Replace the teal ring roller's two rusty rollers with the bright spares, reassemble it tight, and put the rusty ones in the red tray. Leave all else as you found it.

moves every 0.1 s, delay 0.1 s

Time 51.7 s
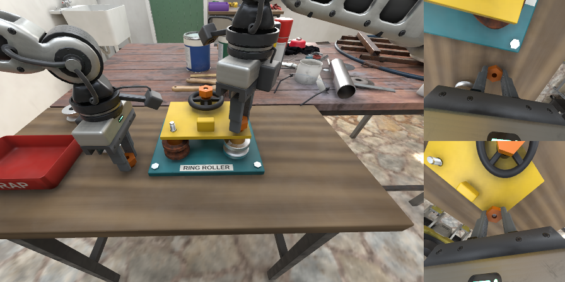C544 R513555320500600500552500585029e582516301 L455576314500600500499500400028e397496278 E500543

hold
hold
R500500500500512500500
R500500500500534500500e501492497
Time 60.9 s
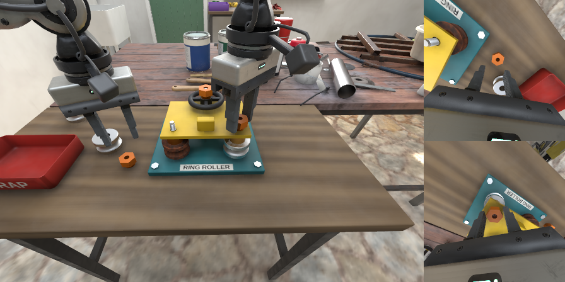C544 R514555320500600500419500442039e580495293 L454562318500600500407500463040e395499278 E500543

R500500500500550500500 L500497504500519500500
R500500500500538500500 L500497504500519500500
R500499500500518500500 L499496503500518500500
R500500500500504500461 L499496503501518500500
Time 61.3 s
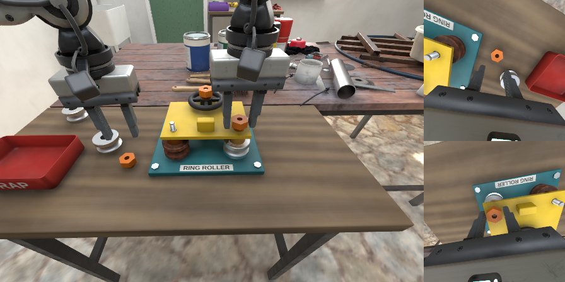C544 R514555320500600500400500500039e579492291 L454561320500600499400500491040e395500279 E500543

L499497504500519500500
L500497504500519500500
L501497504500518500500
L500497503500518500500e501500500
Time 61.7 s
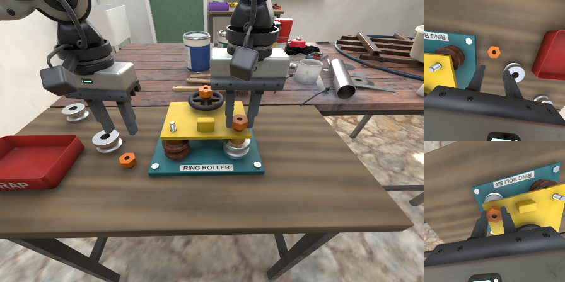C544 R514555320500600500400500502029e579492291 L454559321500600500402500519040e395502280 E500543

L499497503500519500500
R500500500500488500500e500500500 L499496504500519500500
R500500500500468500500 L500497504500518500500
R500500500500454500500 L500497503500518500500
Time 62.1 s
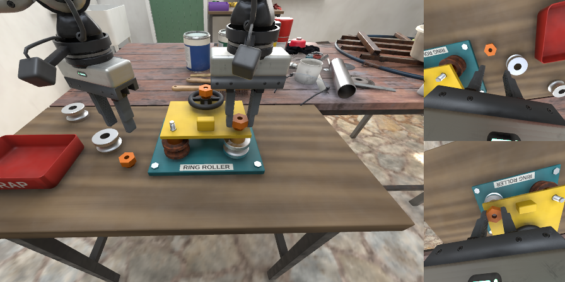C544 R513554320500600500401500487029e580493291 L454557323500600500411500546040e396502281 E500543

R500500500500449500500 L499497503500518500500
R500500500500448500500 L499497504500519500500
R500500500500449500500e503510505 L500497504500519500500
R500500500500449500500 L500497504500518500500
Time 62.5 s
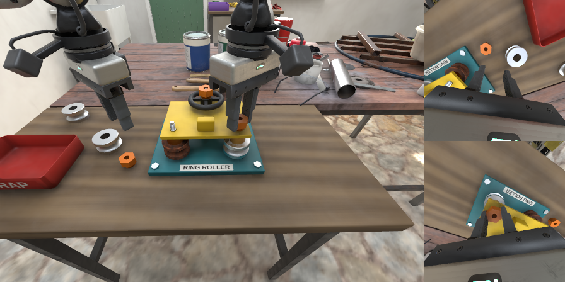C544 R513554320500600500438500422029e581498294 L454556325500600500428500570040e396503282 E500543

R500500500500449500500 L500497503500518500500
R500500500500449500500 L500497503500519500500
R500500500500448500500e502509504 L500496504500519500500
R500500500500448500500 L499497503500514500500
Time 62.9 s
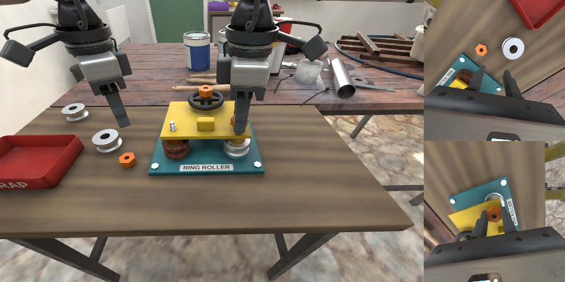C544 R513554320500600500511500401029e582503297 L454555326500600500451500587040e396504283 E500543

R500500500500449500500 L499499501500506500500
R500500500500449500500 L500500500
R500500500500449500500e501508503
R500500500500448500500
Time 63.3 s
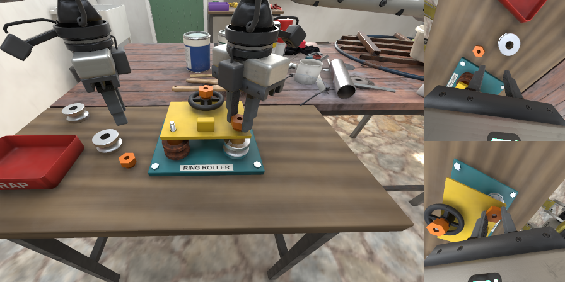C544 R513555320500600500578500437029e582508298 L453554327500600500459500591040e396504283 E500543

R500500500500448500500
R500500500500449500500
R500500500500449500500e500507502
R500500500500456500500 Le501497499
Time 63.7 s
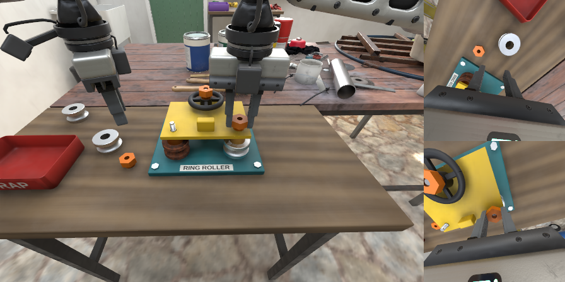C544 R513554320500600500599500510029e582512300 L454554327500600500459500591040e396504283 E500543

R500498500500469500500 L500500500
R500498500500483500500
R500499500500493500500
hold
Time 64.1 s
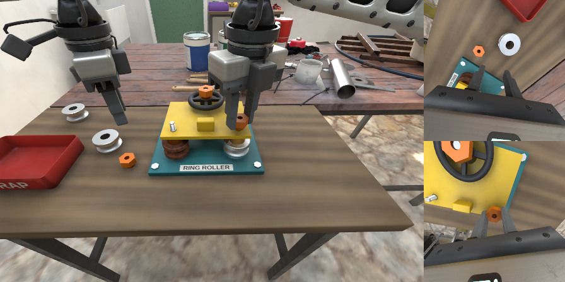C544 R514554320500600500587500549029e582513300 L454554327500600500459500591040e396503283 E500543

hold
R500487500 L504491502500513500503
R502475499500501500500 L509482503500527500500
R513477494500504500500e509481489 L518480506500538500500
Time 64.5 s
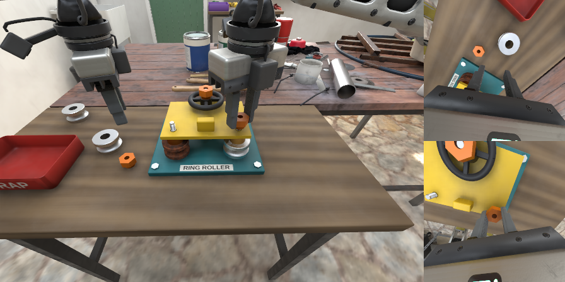C544 R514550320500600500587500549029e581510300 L455552327500600500472500596043e398503284 E500543

R525488489500507500500e524484483 L527482510500544500500
R535505486500509500500e534499482 L533486511500547500500
R540520483499509500500e540512481 L534490512500548500500
R541528482499509500500e541517478 L534492513500549500500
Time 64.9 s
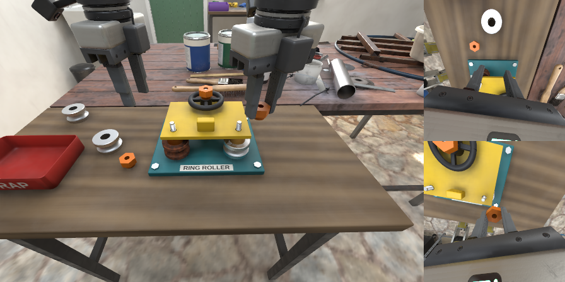C544 R526548314500600501592500539029e595509292 L467544331500600500538500593043e410501292 E500543

R540530483500510500500 L535492513500549500500
R536533485500510500500 L535492512500548500500
R531536487499509500500 L535492512500548500500e535500513
R522537490499506499500 L534494512500546500500e536499510
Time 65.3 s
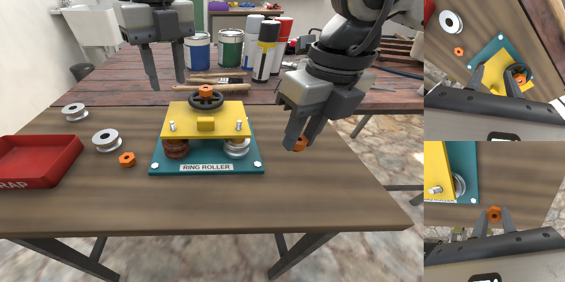C544 R542562307499600500597501525029e611518281 L482541337500600500590500543043e426502299 E500543

R513534494500503499500 L533496512500541500500
R506524498 L527501510500525499500
R502513500 L519506507
R499505500 L509506504
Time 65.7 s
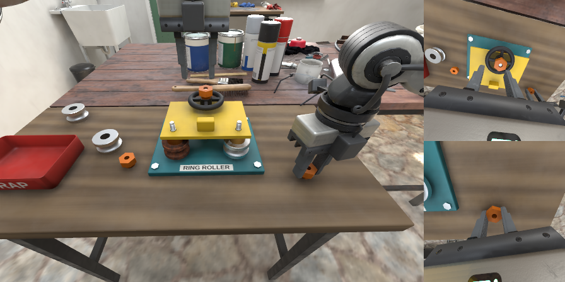C544 R547575305500600500598500521029e614523278 L495540341500600499600500496043e438503302 E500543

hold
hold
hold
R500501500500500500512 L500505500500497500497
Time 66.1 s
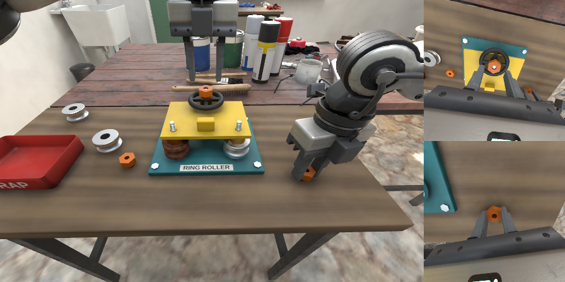C544 R547576305500600500598500521029e614523278 L497541342500600500600500496043e439504302 E500543

L500512500500494500500
L500519500
L500522500
L500515500
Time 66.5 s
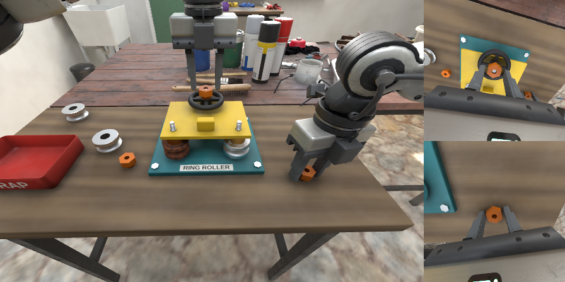C544 R547576305500600500598500521041e614523278 L497549342500600500600500501040e437507304 E500543

hold
hold
L500500500500500500460
hold
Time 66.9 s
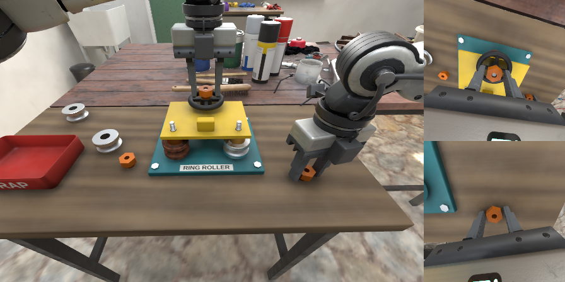C544 R547576305500600500598500521041e614523278 L497550342500600500600500501028e437508304 E500543

hold
hold
R500498500 L500500500500496500500
R500488500 L500500500500477500500
R500476502500501500515 L500500500500456500500
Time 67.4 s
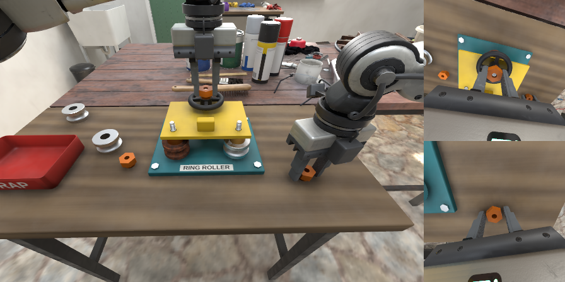C544 R547575305500600500598500521041e614522278 L497550342500600500600500508028e437507304 E500543

R502469513500503500500 L500500500500447500500
R505467524500505500516 L500500500500446501500e501491496
R507469533500506500500 L500500500500446501500
R507472539500507500515e488488510 L500500500500447500500
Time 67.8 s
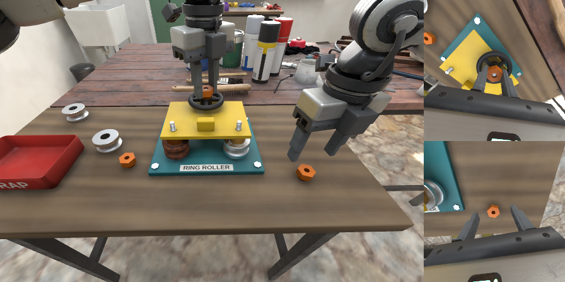C544 R549561312500600500599500516072e611518280 L497550342500600500565500576028e437504302 E500543

R507473541500507500500e485486511 L500500500500447500500
R508473541500507500515e484487512 L500500500500446501500
R508474541501506500500 L500500500500446500500
R507476539501506500500 L500500500500447500500
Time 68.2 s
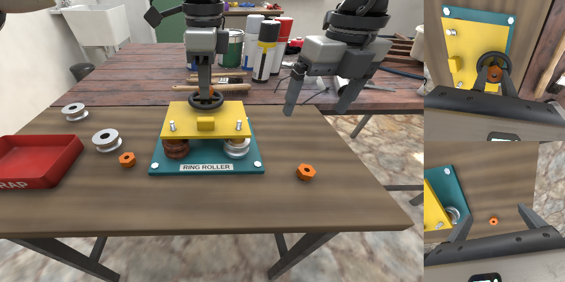C544 R552549330500600499600500505102e604512286 L497550342500600500489500599028e437501301 E500543

R505480531e481485510 L500500500499447500500
R504486522e486484505 L500500500499446500500e505490495
R503493511 L500500501500446500500
L500500501500447500500
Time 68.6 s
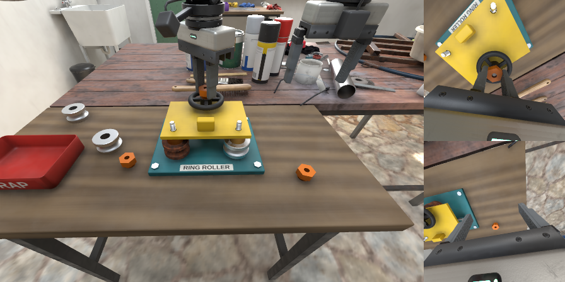C544 R554541342500600500600500501102e598507289 L497550342500600500420500560028e439497299 E500543

R500500501 L500500501499447500500
L500500501500446500500
L500500501500446500500
L500500501500446500500e506489493
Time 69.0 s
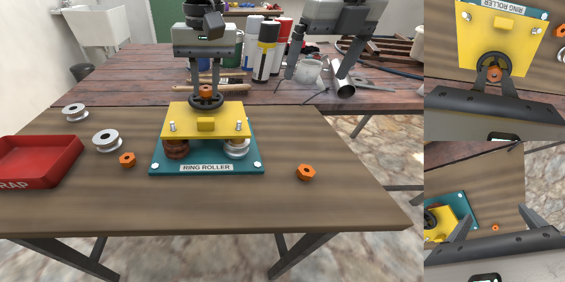C544 R554541343500600500600500501102e598507289 L497550342500600500401500483028e440494297 E500543

L500500501500447500500
L500500501500447500500
L500500501500446500500
L500500501500446500500
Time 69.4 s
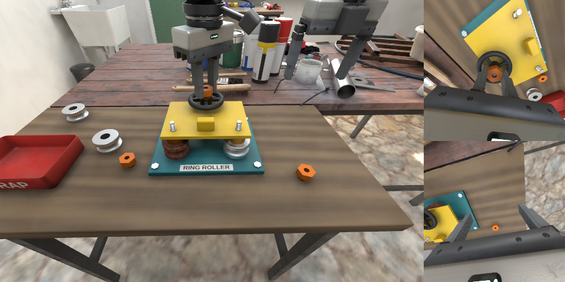C544 R554541343500600500600500501102e598507289 L497550342500600500444500417028e443489294 E500543

L500500501500447500500
L500500500500451500500
L500500500500469500500
L500500500500489500500
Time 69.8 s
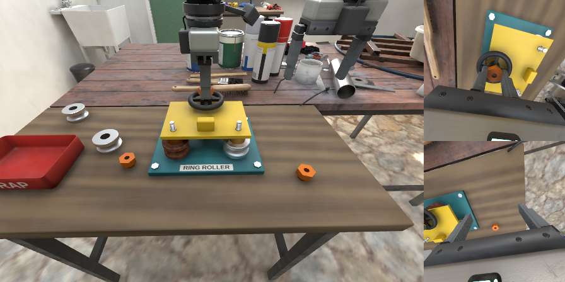C544 R554541343500600500600500501102e598507289 L497550342500600500516500401028e446486292 E500543

hold
hold
L500500500500500500510
hold
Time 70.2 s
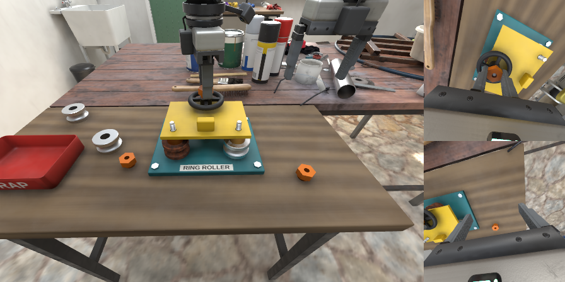C544 R554541343500600500600500501102e598507289 L497550342500600500520500402029e446486292 E500543

hold
hold
L500500500500512500500
L500500500500534500500e496504503
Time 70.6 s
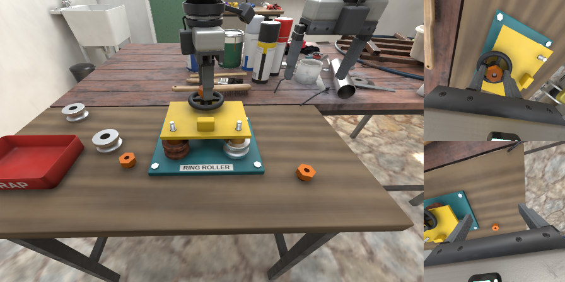C544 R554541343500600500600500501102e598507289 L497550342500600500513500401038e446487292 E500543

L499500500500548500500
L499500500500552500500
L500500500500553500500
L500500500500553500500
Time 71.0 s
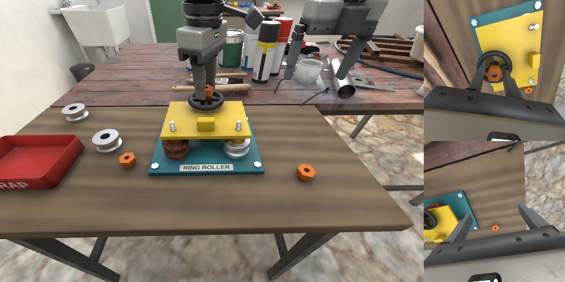C544 R554541342500600500600500501102e598507289 L497550342500600500440500420038e443490295 E500543

L500500501500553500500
L500501500500553500500
L500500500500552500500e496507504
L500500500500552500500
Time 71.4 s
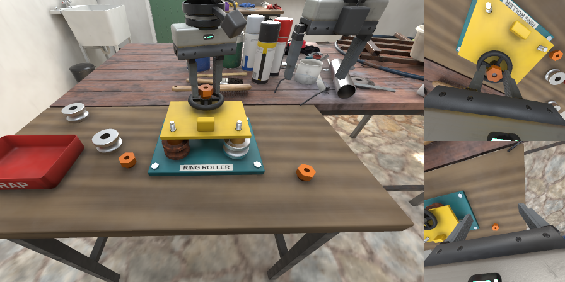C544 R554541342500600500600500501102e598507289 L497550342500600500401500487038e440494297 E500543

L501500500500553499500
L500501500500553500500
L500500500500553500500
L500500500500553500500
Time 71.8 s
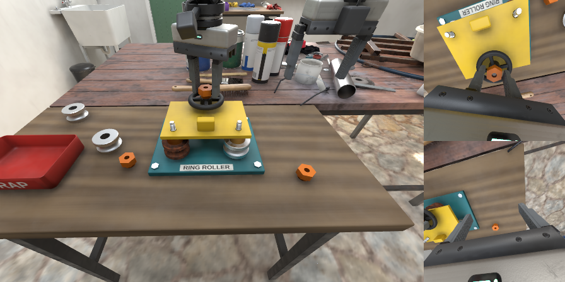C544 R554541343500600500600500501102e598507289 L497550342500600500422500563038e438498300 E500543

L500500500500552500500e498505503
L500500500500552500500
L500500500500553500500
L500501500500553500500
